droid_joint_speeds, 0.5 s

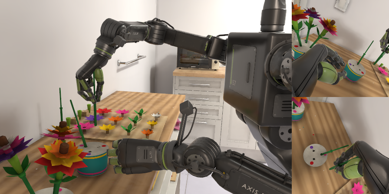R joints 105 29 -97 91 -96 69 -136, 541 -65 210, -16 -5 -99, 92 35 -16, 0, tips 14 38 125, 25 51 126, 6 52 123, -10 42 60, -21 40 54. L joints -4 44 -12 127 44 -28 68, 448 141 130, 30 -87 -40, -95 -25 -16, 11, tips 15 -34 124, 21 -60 125, 4 -60 125, -12 -60 122, -28 -62 109. Torso joints 467. Base. Camera 442 786 419, -7 -97 -23, -100 7 1

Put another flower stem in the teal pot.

[-0.10, -0.68, 0.04, -0.62, 0.11, 0.06, -0.40, 1.00, 0.000, 0.000, 0.000, 0.000, 0.000, 0.000, 0.000, 0.002, 0.003, 0.000, 0.000, 0.000, 0.000, 0.000, 0.000, 0.00, 0.00, 0.00, 0.00, 0.00, 0.00, 0.00, 0.89, 0.000, 0.000, 0.000, 0.000, 0.000, 0.000, 0.000, 0.000, 0.000, 0.000, 0.000, 0.000, 0.000, 0.000, 0.000, 0.000, 0.000, 0.000, 0.000]
